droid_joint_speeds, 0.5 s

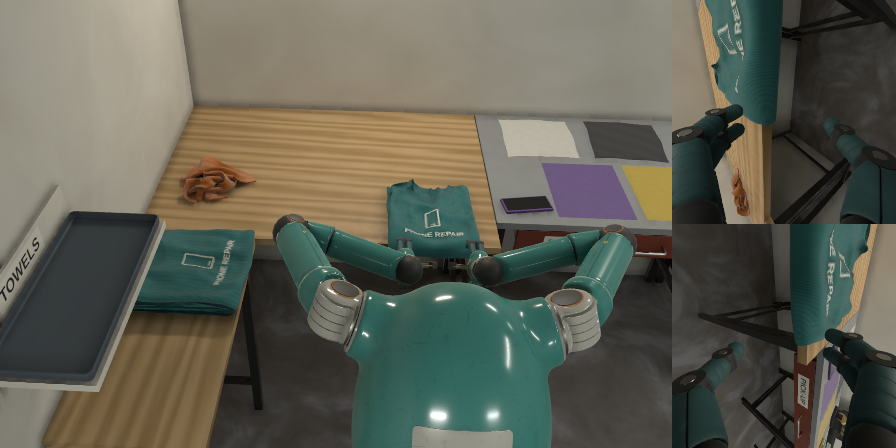R joints 99 59 -89 134 21 -88 107, 519 -118 826, 78 1 -62, 62 1 78, 90, tips 0 -54 146, 12 53 146, -12 52 147. L joints 99 49 -88 129 21 -94 108, 524 75 825, 80 0 -60, -60 0 -80, 90, tips 0 54 146, 12 -53 147, -12 -53 146. Torso joints 385. Base. Camera -853 193 2074, 77 4 -63, 5 -100 0

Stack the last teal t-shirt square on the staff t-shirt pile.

[-0.22, -0.17, -0.29, -0.16, -0.88, -0.19, 0.20, 0.29, 0.000, 0.000, 0.000, 0.000, 0.000, 0.000, 0.000, 0.000, 0.000, -0.16, -0.17, -0.34, -0.18, -0.80, -0.15, 0.21, 0.29, 0.000, 0.000, 0.000, 0.000, 0.000, 0.000, 0.000, 0.000, 0.000, 0.003, 0.000, 0.000, 0.000]
